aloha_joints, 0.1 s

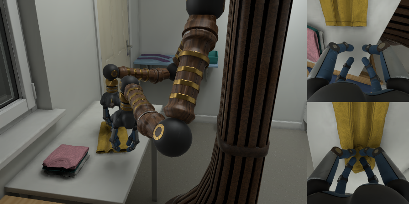R joints 49 25 -89 106 26 -104 75, 532 -71 865, 0 0 -100, 88 -47 0, 22, tips 0 -21 179, 20 0 179, 0 21 179, -20 0 179. L joints 83 44 -130 131 25 -97 122, 405 186 887, 12 5 -99, -48 -87 -10, 45, tips 0 32 179, 32 0 179, 0 -32 179, -33 0 179. Torso joints 509. Base. Camera 85 1178 1521, 17 -91 -38, -98 -18 -1
[1.443, 0.763, -2.263, 2.285, 0.433, -1.689, 2.121, 0.23, 0.000, 0.032, 0.179, 0.032, 0.000, 0.179, 0.000, -0.032, 0.179, -0.033, 0.000, 0.179, 0.859, 0.432, -1.551, 1.842, 0.450, -1.822, 1.305, 0.11, 0.000, -0.021, 0.179, 0.020, 0.000, 0.179, 0.000, 0.021, 0.179, -0.020, 0.000, 0.179, 0.509, 0.000, 0.000, 0.000]

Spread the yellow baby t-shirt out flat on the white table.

[1.443, 0.763, -2.263, 2.285, 0.433, -1.689, 2.121, 0.23, 0.000, 0.032, 0.179, 0.032, 0.000, 0.179, 0.000, -0.032, 0.179, -0.032, 0.000, 0.178, 0.875, 0.425, -1.573, 1.814, 0.438, -1.788, 1.295, 0.11, 0.000, -0.021, 0.179, 0.021, 0.000, 0.179, 0.000, 0.021, 0.178, -0.020, 0.000, 0.179, 0.509, 0.000, 0.000, 0.000]
